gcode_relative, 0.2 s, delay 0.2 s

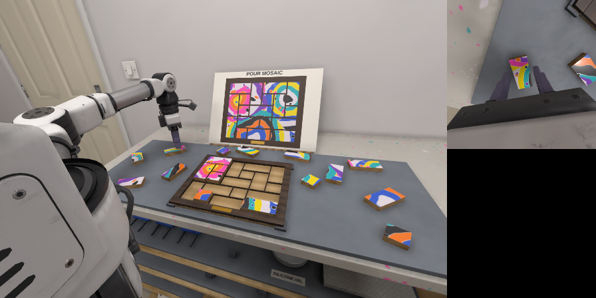R 786 254 53, -2 -1 -100, -74 -67 2, 48. Base. Camera 194 -193 389, 81 35 -47, 35 -93 -9

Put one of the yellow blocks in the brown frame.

G91 G1 X0.5 Y0.0 Z-3.0 A0.0 B0.0 C0.2 S47.9
